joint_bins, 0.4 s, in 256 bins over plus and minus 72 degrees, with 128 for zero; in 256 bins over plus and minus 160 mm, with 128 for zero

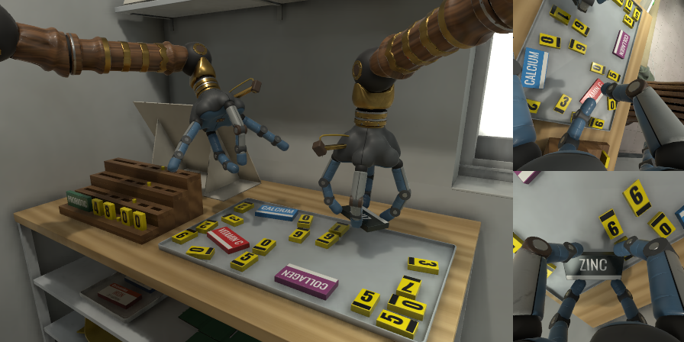R joints 56 63 -105 81 65 -70 37, 699 -358 81, 3 4 -100, 100 -9 3, 74, tips 0 -47 178, 47 -1 178, -1 47 178, -48 1 178. L joints 11 50 -61 57 80 -88 89, 688 -89 169, -36 -50 -79, -45 -65 62, 19, tips 0 19 179, 146 0 157, 0 -19 179, -146 0 157. Torso joints 541. Base. Camera -33 -386 377, 91 32 -28, 32 -95 -2

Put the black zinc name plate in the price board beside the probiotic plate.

135 118 136 140 120 126 183 78 128 128 128 128 128 128 128 128 128 128 127 129 128 128 128 128 128 128 128 25 128 128 128 128 128 128 128 128 128 128 128 128 128 128 128 128
